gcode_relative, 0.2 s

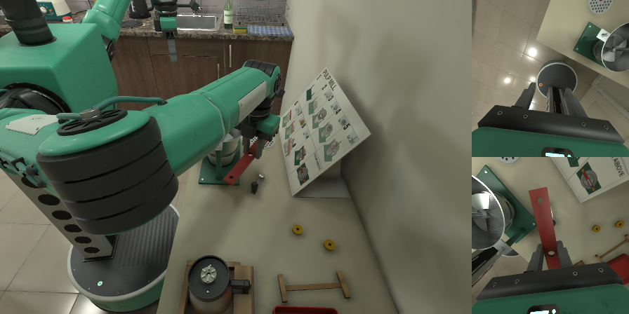R 568 -199 190, 0 0 -100, 79 -62 0, 27. L 349 202 312, -1 -1 -100, 11 -99 1, 60. Base. Camera 450 -674 624, 11 72 -68, 99 -13 2

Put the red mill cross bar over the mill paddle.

T1 G91 G1 X-16.8 Y43.4 Z17.3 A-0.2 B-0.2 C8.3 S0.1
